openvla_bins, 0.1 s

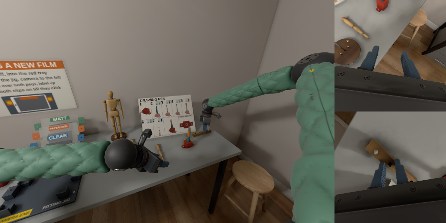R 287 142 947, 0 91 42, -19 41 -89, 21. L -26 203 514, 50 38 77, 73 29 -62, 51. Camera 556, 0 -91 -41

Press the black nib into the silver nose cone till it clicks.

128 128 128 128 128 128 1 128 128 128 128 128 128 119
